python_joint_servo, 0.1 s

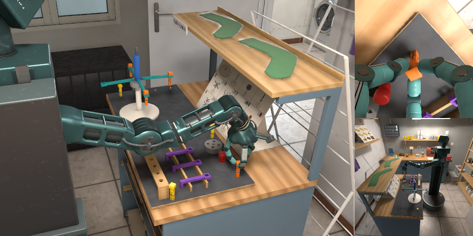R joints 92 62 48 12 -71 163, 81 -644 76, 0 0 -100, -27 96 0, 16, tips 0 -16 153, 13 7 152, -16 9 153. Torso joints 607. Base. Camera -798 -125 834, 82 -27 -51, -31 -95 1
arm.servo_j([1.602, 1.079, 0.836, 0.204, -1.243, 2.838])
arm.gripper.move(0.016)
arm.move_thumb(0.000, -0.016, 0.153)
arm.move_index(0.013, 0.007, 0.152)
arm.move_middle(-0.016, 0.009, 0.153)
torso.move(0.607)
base.move(0.000, 0.000, 0.000)

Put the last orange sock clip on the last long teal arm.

arm.servo_j([1.598, 1.092, 0.861, 0.210, -1.283, 2.834])
arm.gripper.move(0.002)
arm.move_thumb(0.000, -0.010, 0.150)
arm.move_index(0.008, 0.004, 0.149)
arm.move_middle(-0.007, 0.003, 0.149)
